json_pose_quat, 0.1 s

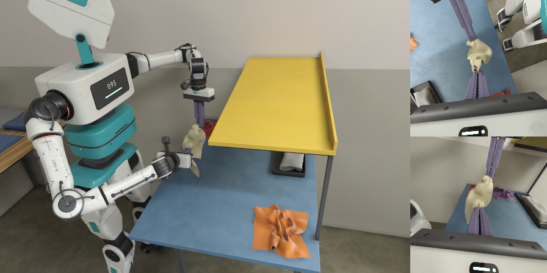R 382 84 151, -9 92 -37, 99 10 0, 3. L 394 209 215, -1 -11 -99, -99 15 -1, 3. Base. Camera 887 -815 841, -36 77 -52, 92 37 -9
{"right": {"position": [0.382, 0.084, 0.151], "rotation": [0.415, -0.556, -0.615, -0.376], "gripper": 0.003}, "left": {"position": [0.394, 0.209, 0.215], "rotation": [0.040, 0.651, -0.757, 0.039], "gripper": 0.003}, "base": [0.000, 0.000, 0.000]}

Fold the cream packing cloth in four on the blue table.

{"right": {"position": [0.382, 0.084, 0.152], "gripper": 0.000}, "left": {"position": [0.387, 0.199, 0.258], "rotation": [0.056, 0.682, -0.727, 0.052], "gripper": 0.000}}
